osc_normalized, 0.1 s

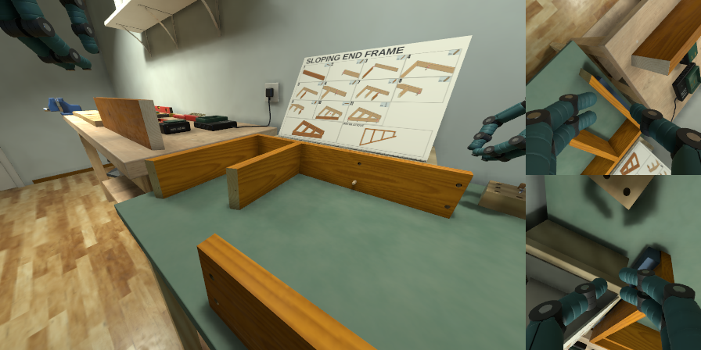R 549 -454 133, 37 32 -87, -91 28 -29, 12, tips 0 -15 145, 12 14 147, -12 14 146. L 516 274 295, 53 1 -85, 85 10 52, 35, tips 0 27 145, 12 -26 146, -12 -26 147. Base. Head 0 25. Camera 199 0 235, 91 0 -42, 0 -100 0

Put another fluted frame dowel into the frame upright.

[-0.005, -0.057, 0.024, 0.087, 0.039, -0.140, 0.80, 0.000, 0.000, 0.000, 0.000, 0.000, 0.000, 0.000, 0.000, 0.000, 0.000, 0.000, 0.000, 0.000, 0.000, 0.000, 0.44, 0.000, 0.000, 0.000, 0.000, 0.000, 0.000, 0.000, 0.000, 0.000, 0.000, 0.000, 0.000, 0.000, 0.000]
